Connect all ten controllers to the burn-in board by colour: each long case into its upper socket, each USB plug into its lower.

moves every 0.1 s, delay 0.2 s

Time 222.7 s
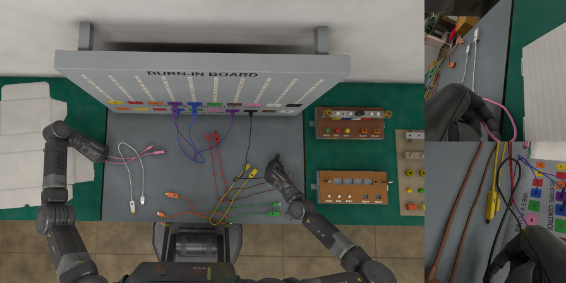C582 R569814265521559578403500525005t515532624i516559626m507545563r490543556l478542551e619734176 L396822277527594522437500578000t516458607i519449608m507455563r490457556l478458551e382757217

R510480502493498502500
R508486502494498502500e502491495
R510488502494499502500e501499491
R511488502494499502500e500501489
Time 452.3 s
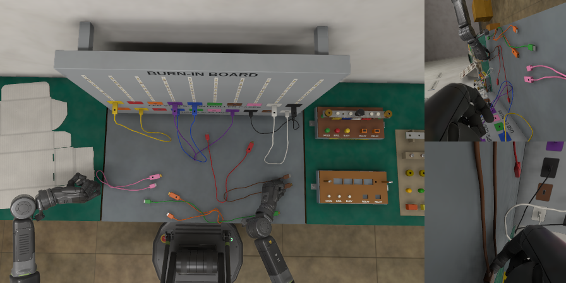C582 R576820242578558523473499596005t515532624i516560625m506544571r490540563l479539557e577781137 L399782249535559573410500543016t517475606i517431608m506457574r490460566l479461560e366756152

Rt502512497m500500497l500500498
R501497500t503521493i504478492m500500497r500501498
R501491500t504531487i506469485m500500497l500501499
R501482500t504529488i506471486m500500497r500501498l500501499
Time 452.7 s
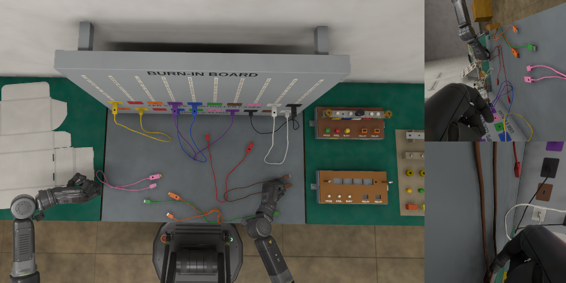C582 R576820241578558523473500596005t515532624i516560625m507544567r490540559l479540553e577781137 L399782249535559573410500543016t517475606i517431608m506457574r490460566l479461560e366756152

R501476501t503521492i503479491m500500497l500501498
R501470501500498500500t502515495i502485494m500501498r499501498
R501465501500495500500l500501499
R501460500500492500500r500502499
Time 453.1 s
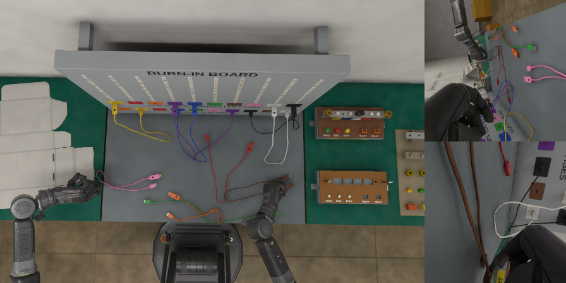C582 R576813241578559522473500596004t515533624i517559626m507544563r490541557l479541551e578780137 L399782249535559573410500543016t517475606i517431608m506457574r490460566l479461560e366756152

R501456500500490500500
R500452501500487500500e536476504
R499447504501484501500e542470508
R494446509501482501500t502516495i503483494e541468515
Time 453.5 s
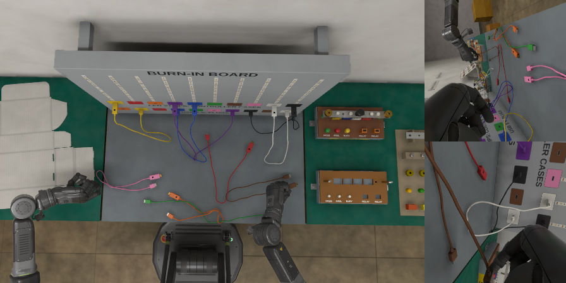C582 R576797241575559531462500592005t515533624i516560625m507545563r490543556l478542551e586776137 L399782249535559573410500543016t517475606i517431608m506457574r490460566l479461560e366756152

R486448516501480501500t503520493i504479492
R479453523501479500500t502518494i503481493
R474462529501479501500t503520493i503480492
R470468533500479501500t503523491i503477490
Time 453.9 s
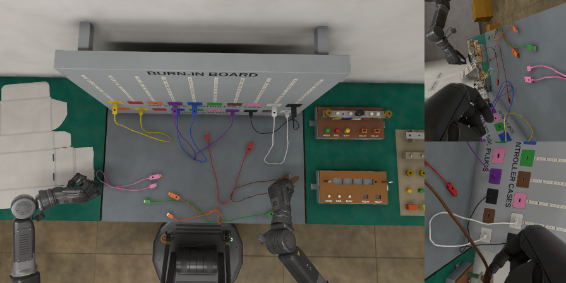C582 R572776246564558550440498580005t515533624i517559626m507545563r490543556l478542551e601764143 L399782249535559573410500543016t517475606i517431608m506457574r490460566l479461560e366756152

R469472534500479501500t504526489i505474488
R468476535501478501500t504529487i504471485
R466482536501478502500t506531486i503467483
R463490537500478502500i506468483
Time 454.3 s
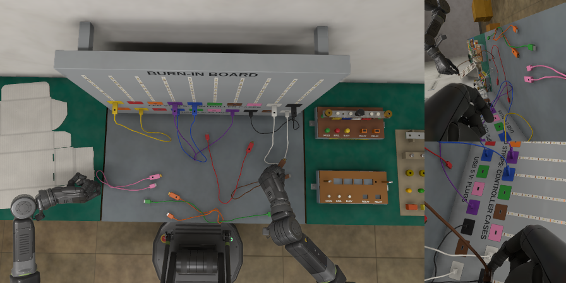C582 R559764259547558566420498560004t514533624i518560626m507545562r490543556l478542551e607757158 L399782250535559573410500543016t517475606i517431608m506457574r490460566l479461560e366756152

R460498539500478502500
R458506539500479502500
R459512538501480501500
R463517536501482501500
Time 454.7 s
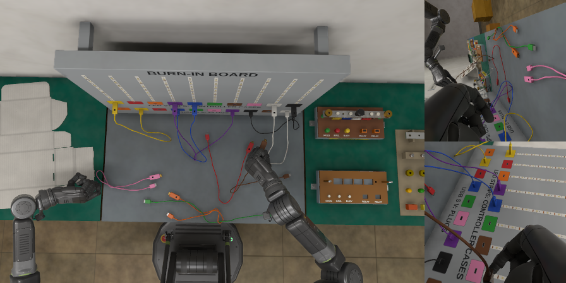C582 R543760274525559577406496534004t516533624i516559625m507545562r490543556l478542551e605754174 L399782250535559573410500543016t517475606i517431608m506457574r490460566l479461560e366756152

R469520535501484501500
R477520533500488502500
R484520531500490501500
R490520527500492501500e483501519
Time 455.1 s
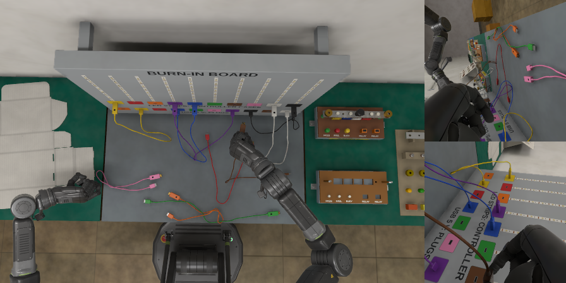C582 R529766288507558581401495512004t516533624i516559625m507545562r490543556l478542551e598753188 L399782250535559573410500543016t517475606i517431608m506457574r490460566l479461560e366756152

R496518523500495501500
R499515518500497501500t504529488i506471486
R501511515t502521492i504479491r499501499
R501508509t501514496i502485495m500500499
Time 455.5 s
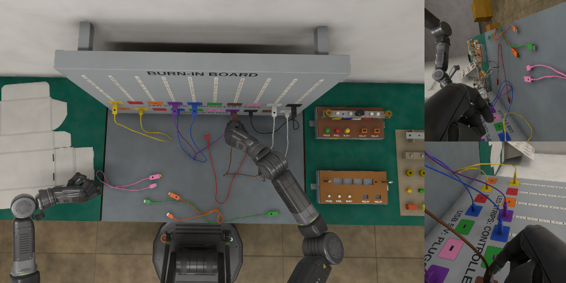C582 R525774299498559581400494502004t516533624i516559625m507545562r490543556l478542551e592753195 L399782250535559573410500543016t517475606i517431608m506457574r490460566l479461560e366756152

R501504504
Rt502515495
Rm500500501
hold
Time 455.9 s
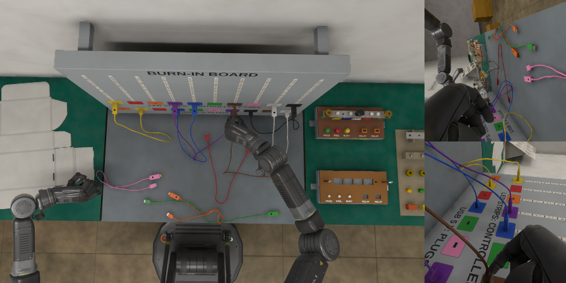C582 R525777302498558581400494502005t515532624i516559626m507545562r490543555l478542551e589754198 L399782250535559573410500543016t517475606i517431608m506457574r490460566l479461560e366756152

hold
hold
R501499498
hold
hold
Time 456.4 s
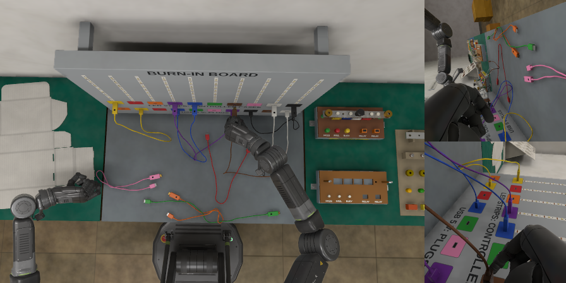C582 R525777302498558581400494502005t516532624i515560626m507545563r490543555l478542551e589754198 L399782250535559573410500543016t517475606i517431608m506457574r490460566l479461560e366756152

R501499499
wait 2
R501499502499499499500
R501498504499498499500
R501497505499497499500
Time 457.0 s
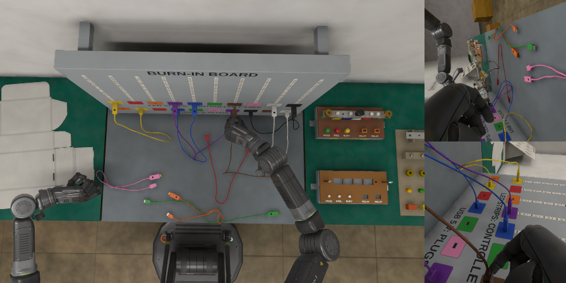C582 R525777302498558581400494502005t516532624i515560626m507545563r490543555l478542551e589754198 L399782250535559573410500543016t517475606i517431608m506457574r490460566l479461560e366756152

R501498505499497499500
R501499504
R501499504
R501499503500500497500
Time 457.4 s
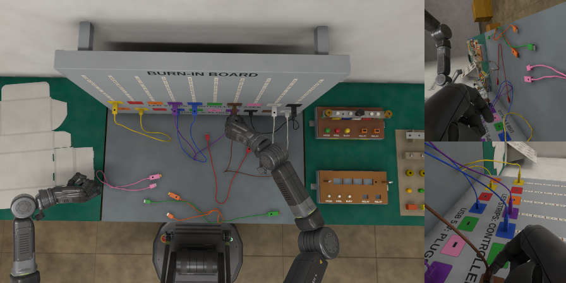C582 R525776304496560580400495498005t516532624i515560626m507545563r490543555l478542551e588752200 L399782250535559573410500543016t517475606i517431608m506457574r490460566l479461560e366756152

R501498503500499494500t501515495i503484494
R501499503500499491500
R501499503500498491500
R502499503500498499500t501518494i503481493
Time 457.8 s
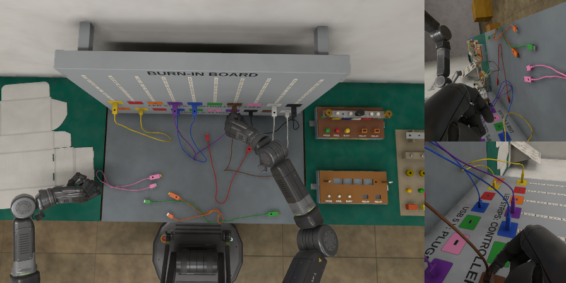C582 R525776305498560580400501497005t516532624i516560626m507545563r490543555l478542551e587751202 L399782250535559573410500543016t517475606i517431608m506457574r490460566l479461560e366756152

R503500504500498507500t501522492i503478491
R503500505500499504500t501525491i504475489
R502500505500500497500t502528489i506472487
R501499506501500498500t502531486i506469484
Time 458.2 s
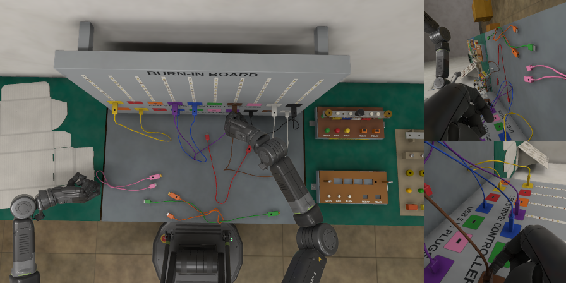C582 R525776306497560580400502495005t516532624i516559626m507545563r490543555l478542551e586750203 L399782250535559573410500543016t517475606i517431608m506457574r490460566l479461560e366756152

R502500506501500504500t502532485i506468483
R503500507
R502500506500500500500t502531486
hold
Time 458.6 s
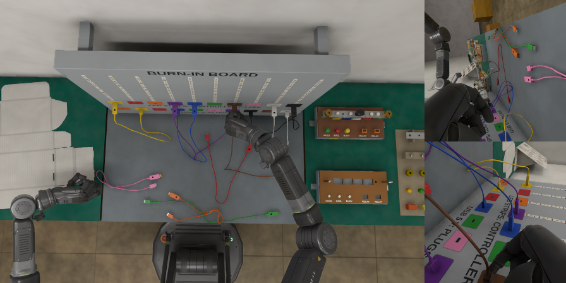C582 R525776307496560580400502494004t516533624i516559626m507545563r490543555l478542551e586750204 L399782249535559573410500543016t517475606i517431608m506457574r490460566l479461560e366756152

R501500505500501498500
hold
hold
R502500504
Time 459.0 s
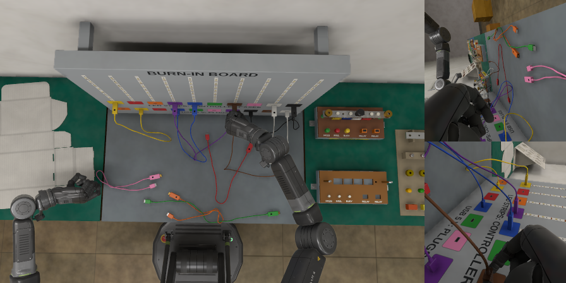C582 R525776307496560580400502494004t516533624i517559626m507545563r490543555l478542551e585750204 L399782249535558573410500543016t517475606i517431608m506457574r490460566l479461560e366756152

hold
hold
R501500501501502504500
R501499498501504507500
R501499498500503507500
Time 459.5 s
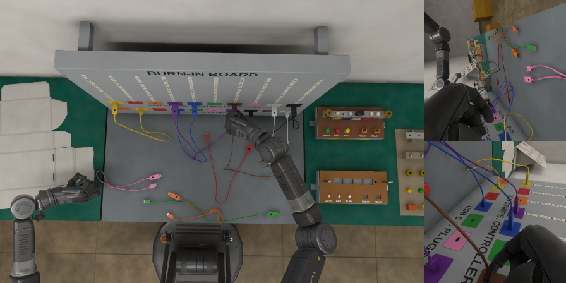C582 R525776307497560580400502494004t517533624i517559626m507545563r490543555l478542551e585750204 L399782249535559573410500543016t517475606i517431608m506457574r490460566l479461560e366756152

R501499500t502528488i505470485
Rt502520493i503478491m500500499
Rt501515495i502482493
Rt501519493i503479491
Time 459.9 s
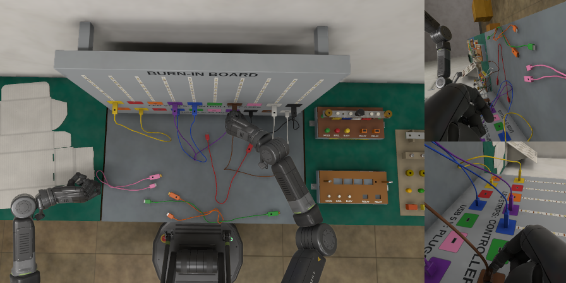C582 R525776307495560580400495498004t515533624i516559626m507545563r490543555l478542551e586752202 L399782250535559573410500543016t517475606i517431608m506457574r490460566l479461560e366756152

Rt501514495i502484494
Rt501518494i503481493m500500501
Rt501509498i502490497 L507500502
Rt500501500i500499500m500500499 L516501505500499499500
Rt500499500i500501500m500500499 L528503509500497497500
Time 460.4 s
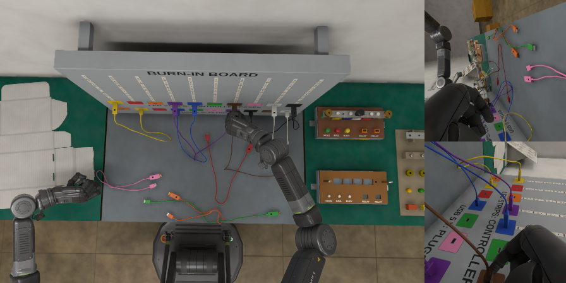C582 R525776307495560580400495498005t515532624i516559626m507545562r490543555l478542551e586752202 L399782250535559573410500543016t517475606i517431608m506457574r490460566l479461560e366756152

Rt500499500i500501500 L536504512500495496500
R501497496t500498500i500502500 L544505516500493495500
R501491487t500497500i500502500 L550506518501491494500e519520507
R503486476500501501500t500493500i499508499m500500502r500498504l500499503 L554506518501490492500e523522507
